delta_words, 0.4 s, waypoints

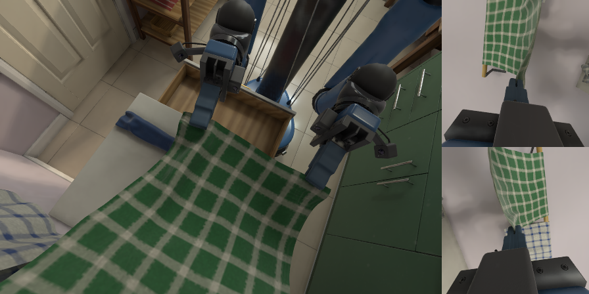R -9 299 135, -28 -1 -96, 0 -100 1, 2. L 172 301 45, -60 0 -80, 0 100 -1, 2. Base. Camera 1521, 8 95 30, 100 -8 0

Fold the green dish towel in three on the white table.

R right 19 up 20 away 44 tipaway 12 cw 1 tipright 3 close 1 L right 19 up 21 away 44 tipaway 10 ccw 2 tipright 7 close 1 B500500500
